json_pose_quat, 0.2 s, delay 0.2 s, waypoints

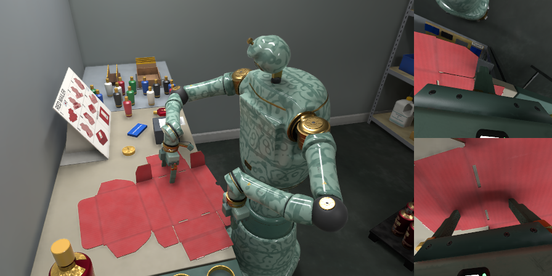R 482 -120 16, 16 0 -99, 0 100 0, 110. L 349 253 14, 0 0 -100, 0 100 0, 0. Base. Camera 731 880 875, -33 -76 -56, -92 39 1
{"right": {"position": [0.482, -0.120, 0.016], "rotation": [0.079, -0.002, 0.997, 0.001], "gripper": 0.110}, "left": {"position": [0.349, 0.253, 0.014], "rotation": [0.001, -0.001, -1.000, 0.001], "gripper": 0.000}, "base": [0.000, 0.000, 0.000]}

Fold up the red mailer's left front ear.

{"right": {"position": [0.481, -0.120, 0.006], "rotation": [0.077, -0.002, 0.997, 0.001]}, "left": {"position": [0.351, 0.253, 0.008], "rotation": [0.000, 0.000, -1.000, 0.001]}, "base": [0.000, 0.000, 0.001]}
